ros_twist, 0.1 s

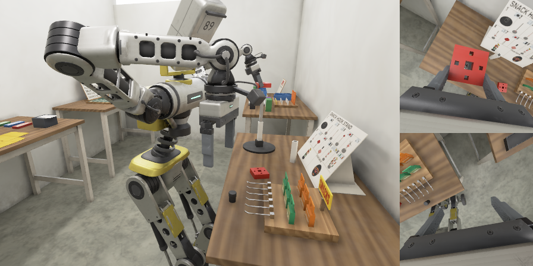R 348 -319 1070, 0 0 -100, 0 -100 0, 110. L 202 610 1118, 36 21 -91, 50 -87 0, 72. Base. Camera 541 -782 1277, -44 84 -31, 89 46 -1

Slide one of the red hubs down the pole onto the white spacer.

right_twist: {linear: {x: 0.000, y: 0.000, z: 0.000}, angular: {x: 0.00, y: 0.00, z: 0.00}}
right_gripper: {position: 0.110}
left_twist: {linear: {x: 0.002, y: 0.000, z: -0.047}, angular: {x: 0.00, y: 0.00, z: -0.04}}
left_gripper: {position: 0.062}
cmd_vel: {linear: {x: 0.000, y: 0.000}, angular: {z: 0.00}}
